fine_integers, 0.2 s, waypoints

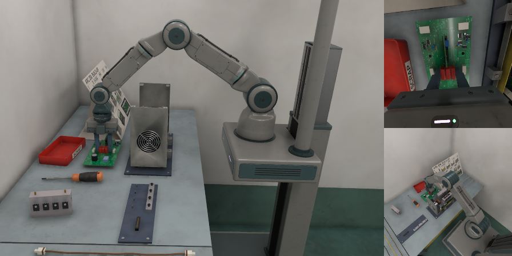R 651 -1 31, 0 0 -100, -100 0 0, 35. Base. Camera 388 1250 639, -6 -92 -38, -100 4 6
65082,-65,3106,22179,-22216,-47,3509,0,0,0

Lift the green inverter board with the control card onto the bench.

65128,-34,2804,22304,-22077,-37,2850,4,0,-11
